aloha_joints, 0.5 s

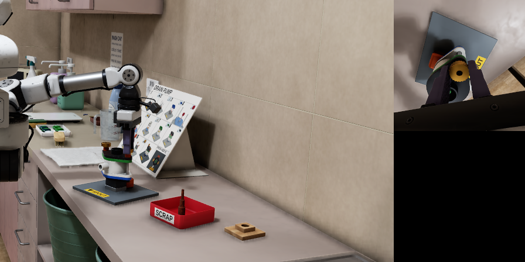R joints -79 105 72 108 69 101 5, 650 162 1062, 1 -1 -100, -63 -78 0, 27. Torso joints 614. Base. Camera -60 -1390 1434, 51 84 -18, 86 -51 6
[-1.377, 1.838, 1.254, 1.886, 1.206, 1.766, 0.092, 0.25, 0.614, 0.000, 0.000, 0.000]

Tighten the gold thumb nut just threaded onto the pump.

[-1.380, 1.843, 1.254, 1.891, 1.211, 1.763, 1.193, 0.00, 0.614, 0.000, 0.000, 0.000]
